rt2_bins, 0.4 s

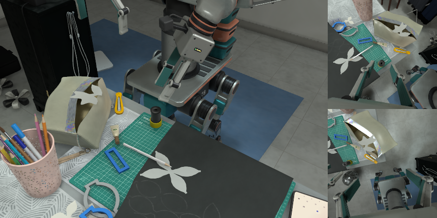R 493 41 224, 0 0 -100, 0 -100 0, 144. L 525 277 133, 33 -32 -89, -71 -71 0, 55. Camera 1041 653 619, -61 -44 -66, -59 81 0

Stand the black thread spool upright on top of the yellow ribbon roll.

0 128 128 128 128 128 128 0 126 131 141 128 128 128 158
